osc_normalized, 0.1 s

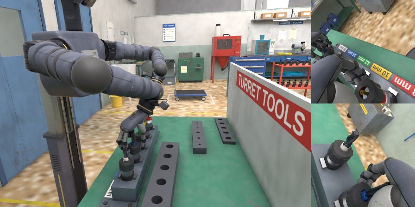R 371 -182 121, 0 0 -100, -69 -72 0, 47, tips 15 14 125, 24 74 126, 6 77 125, -10 40 66, -21 39 60. L 333 113 163, 0 0 -100, 34 94 0, 43, tips 16 -13 125, 23 -71 126, 7 -71 125, -10 -43 56, -22 -42 51. Base. Camera 646 -811 494, -27 92 -29, 96 27 -4

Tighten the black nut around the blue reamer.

[-0.002, -0.001, -0.001, -0.001, 0.000, -0.110, 0.38, 0.000, 0.044, -0.006, 0.000, 0.000, 0.000, 0.000, -0.023, -0.003, 0.000, 0.003, -0.006, 0.001, -0.003, -0.008, -0.001, 0.000, -0.048, 0.000, 0.000, 0.000, 0.42, 0.000, 0.000, 0.000, 0.000, 0.000, 0.000, 0.000, 0.000, 0.000, 0.000, 0.000, 0.000, 0.000, 0.000, 0.000, 0.000, 0.000, 0.000]
